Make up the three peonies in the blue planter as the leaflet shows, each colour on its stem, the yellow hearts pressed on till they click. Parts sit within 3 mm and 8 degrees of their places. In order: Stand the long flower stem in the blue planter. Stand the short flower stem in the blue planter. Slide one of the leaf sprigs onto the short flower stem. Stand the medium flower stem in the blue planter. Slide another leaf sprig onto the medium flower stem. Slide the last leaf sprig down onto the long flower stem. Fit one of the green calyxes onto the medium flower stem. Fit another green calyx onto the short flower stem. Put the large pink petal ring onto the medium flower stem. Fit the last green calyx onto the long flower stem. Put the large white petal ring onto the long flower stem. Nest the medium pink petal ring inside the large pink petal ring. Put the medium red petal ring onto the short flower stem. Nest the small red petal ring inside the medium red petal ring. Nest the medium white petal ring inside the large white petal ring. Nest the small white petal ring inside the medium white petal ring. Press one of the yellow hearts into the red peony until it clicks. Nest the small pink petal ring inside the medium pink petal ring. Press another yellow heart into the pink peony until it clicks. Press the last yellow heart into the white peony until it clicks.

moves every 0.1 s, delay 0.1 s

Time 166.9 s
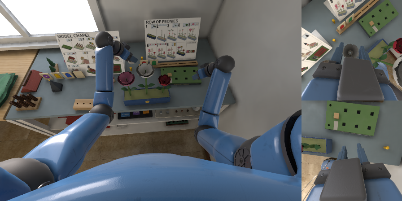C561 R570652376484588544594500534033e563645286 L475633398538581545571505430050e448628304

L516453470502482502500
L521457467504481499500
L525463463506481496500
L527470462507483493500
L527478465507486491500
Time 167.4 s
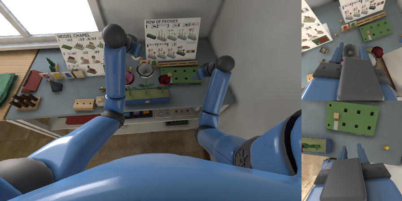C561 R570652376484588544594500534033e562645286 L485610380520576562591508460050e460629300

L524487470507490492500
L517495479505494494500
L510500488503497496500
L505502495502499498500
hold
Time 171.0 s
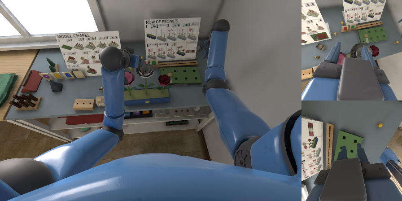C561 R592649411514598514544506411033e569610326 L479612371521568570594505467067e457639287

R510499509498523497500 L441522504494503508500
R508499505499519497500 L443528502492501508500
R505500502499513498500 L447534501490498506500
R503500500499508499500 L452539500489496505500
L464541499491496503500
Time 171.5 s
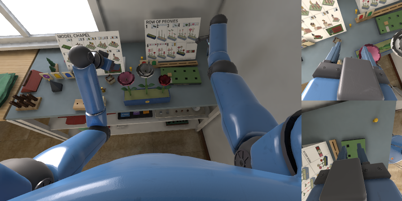C561 R598649415522598503506502400033e569594335 L447625373515578560591513461067e443640286

L477538499493497502500
L489528499
R501500500 L496518499499499501500
L499509499
hold
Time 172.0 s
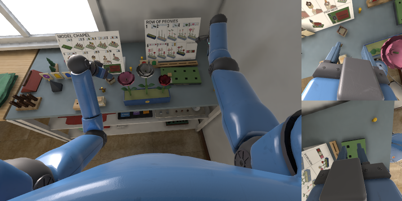C561 R598649415522597502503501400033e570592335 L436643373509585552593512464067e440643281

hold
hold
B501501500
B503505500
B507510500
B511515500
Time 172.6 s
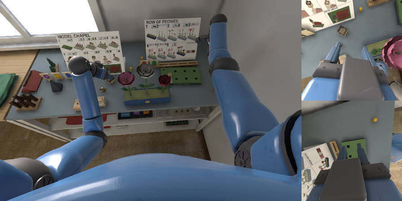C561 R598649415522597502504501400033e569592336 L435643373509585552593512464067e439643281

B515520500
B518525501
L499501501 B521529501
B524533500
B527536500
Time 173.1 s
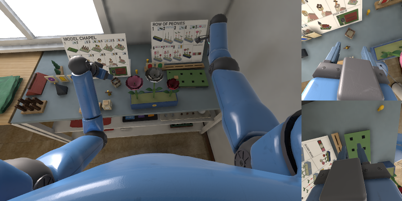C561 R598649415522597502504501400033e569592335 L436644373509585552593512464067e440643280

B528539500
B530541500
B531542501
B532543501
B532544500
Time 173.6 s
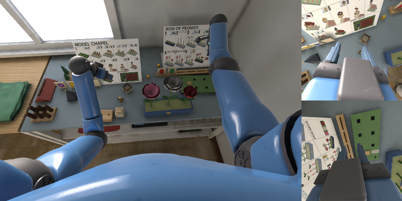C561 R598649415522597502504501400033e570592335 L436644373509585552593512464067e440643280

B532544500
B531543501
B530541501
B528539500
B526536500
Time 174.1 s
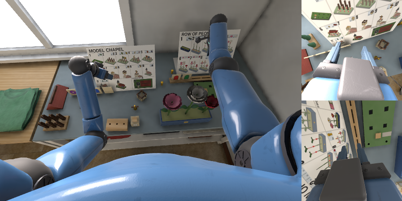C561 R598649415523597502504501400033e570592335 L436644373509585552593512464067e440643280

B524533500
B522529500
B519525500
B515521501
B511516501
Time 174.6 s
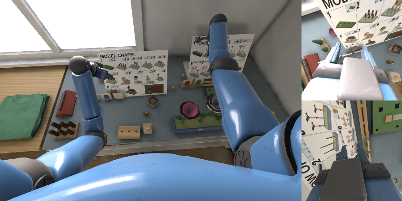C561 R598649415523597502504501400033e570592335 L436644373509585552593512464067e440643280

B508511500
B504506500
hold
hold
hold
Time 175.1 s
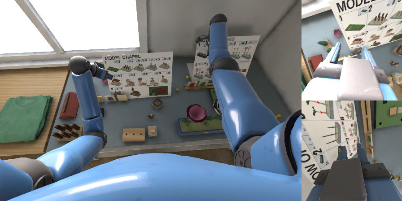C561 R598649415523597502504501400033e570592335 L436644373509585552593512464067e440643280

hold
hold
R495500497498499500500 L490503502498500501500
R490502492496497499500 L480505506495500502500
R481512487494494498500 L469511513493499502500
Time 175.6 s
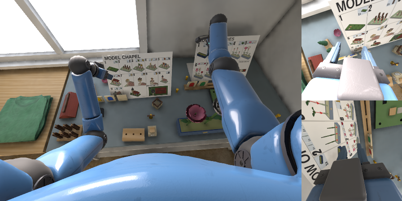C561 R597649414522597501504500400033e569592335 L434644373508586551593512464067e439643281

R474523483493493498500 L461516519491498501500
R468532483494493497500 L459521522490500499500
R466536486497493496500 L463524524491502497500
R466537492503492495500 L474529525494504496500
R469536500507493495500 L486533524497505496500
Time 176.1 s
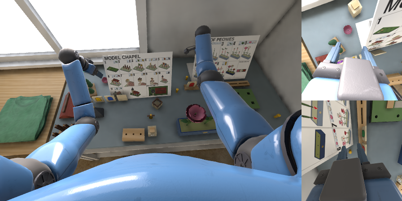C561 R583663406528596495516490402033e560606330 L415654384509593536592505462067e430634293

R478533506508495496500 L496533520499504498500
R487530509506497497500 L502530516500502499500
R495523506504498498500 L504523511
R498514503 L504515507
R500507500 L503507503
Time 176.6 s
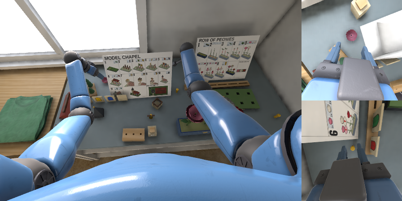C561 R572680409535593508525499403033e553615325 L411671394516594532590500457067e427628300

R500501500
hold
hold
hold
L500500500500501500500
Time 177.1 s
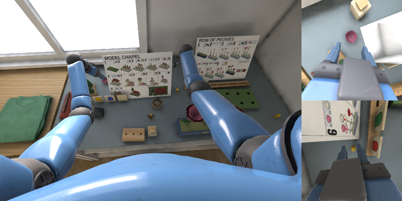C561 R572682409535593509525500403033e553614325 L412673395515593532590500457067e427628300

R501500500
R502500500
L500499500
hold
hold
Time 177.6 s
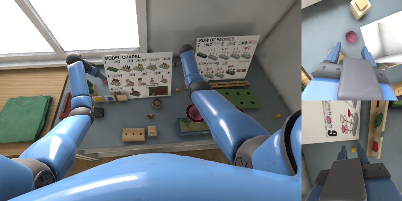C561 R573682409534593509525500403033e553614325 L412673395516593532590500456067e427628300

R500509499 L503507507
R500518498 L506515514
R501519498 L507522517
R501515500500500500467 L506526516
R500508500 L505525511
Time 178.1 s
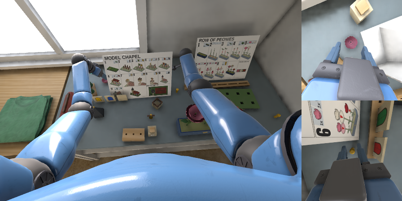C561 R573689409535593509525500403033e553613326 L414680401516593532590500456067e427624304

L503523506
L501519502
L500514500
L500507500
hold
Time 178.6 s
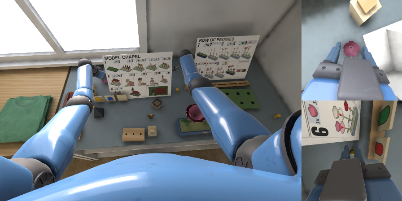C561 R573690409535593509525500403018e553611327 L416691404516593532590500456067e427619309

hold
L500499500500499500460
L500499500500499500460
L500500500500500500460
hold
R500500500
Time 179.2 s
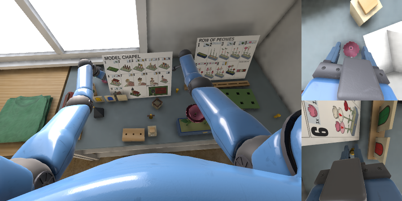C561 R573690409535593509525500403018e553611327 L416691404515593532590500457067e427619309

L500499499
hold
L500500499500500500460
L500500500500500500490
L500500500500500500490
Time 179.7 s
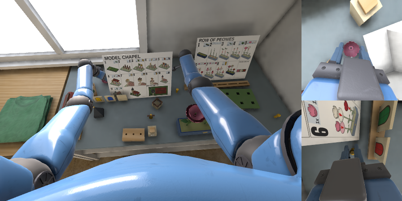C561 R573690409535593509525500403018e553611327 L416691404515593532590500457050e427619309

L500500500500500500490
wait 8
R500488501 L500489500
R501474502501500500500 L500476499
R503459505503500500500 L497462493500500501500
R505447510505500500500 L494456484500500502500
R504440513507499501500 L491458472501500502500
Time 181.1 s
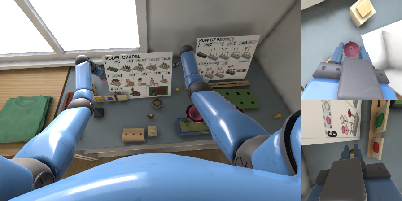C561 R573680410534593511525502403018e553616324 L415682402515593532590501457050e428622306

R502438514508498501500 L490466462501499503500
R499437513509497500500 L492476453500499504500
R495437511510496500500 L496483446500498504500
R488438508510494500500 L503489441500498504500
R480439506510492500500 L510492439499497504500
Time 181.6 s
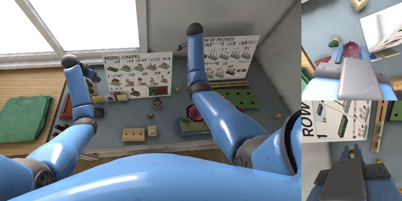C561 R573646417532591527529518406018e554615324 L411664380508593535591508459050e430637289

R471443502510489500500 L517495440499496504500
R462450498509486500500 L524497443499496503500
R451462494507484500500 L531498447499495501500
R445472490505482500500 L537498451500495500500
R441482486504481499500 L543498455500494499500
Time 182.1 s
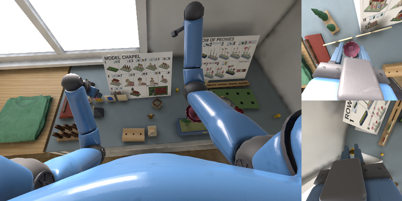C561 R555617417523584549550533420018e547615324 L422661349499594535593513466050e440649263

R439490482502480498500 L546498458499493498500
R439499478500480498500 L550499461499493497500
R440505475499480497500 L553499465500493496500
R443510472499479496500 L554499469501492495500
R445513469499478496500 L554500472500492494500
